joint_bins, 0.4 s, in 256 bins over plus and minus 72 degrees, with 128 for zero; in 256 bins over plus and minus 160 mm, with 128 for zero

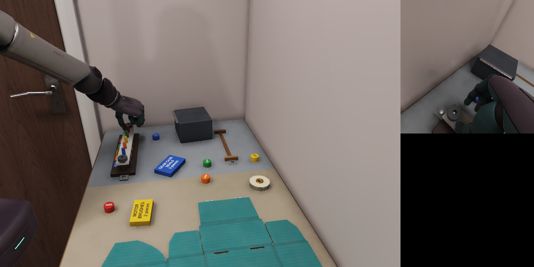R joints -85 31 -10 97 -32 17 78, 213 574 58, -17 25 -95, 83 56 0, 18, tips 15 23 124, 15 70 126, 6 44 74, -10 40 66, -21 39 60. Torso joints 600. Base. Camera 605 -289 483, -16 88 -45, 99 17 -3

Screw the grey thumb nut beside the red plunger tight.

125 131 128 122 129 131 130 49 128 128 128 128 128 128 128 128 128 128 128 128 128 128 128 128 128 128 128
